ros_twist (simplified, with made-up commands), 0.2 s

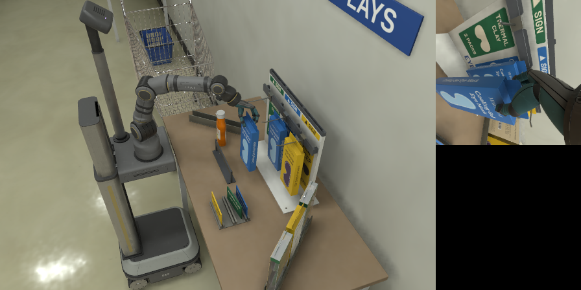R 490 -272 338, 2 -45 -89, 100 4 0, 28, tips 13 18 105, 20 59 105, 5 59 105. Base. Camera 23 -1406 1344, 20 71 -68, 95 -30 -3

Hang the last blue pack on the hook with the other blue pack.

twist: {linear: {x: 0.052, y: -0.031, z: -0.013}, angular: {x: 0.01, y: -0.03, z: -0.05}}
gripper: {position: 0.013}
thumb: {thumb_x: 0.000, thumb_y: 0.000, thumb_z: 0.000}
index: {index_x: 0.000, index_y: 0.000, index_z: 0.000}
middle: {middle_x: 0.000, middle_y: 0.000, middle_z: 0.000}
cmd_vel: {linear: {x: 0.000, y: 0.000}, angular: {z: 0.00}}
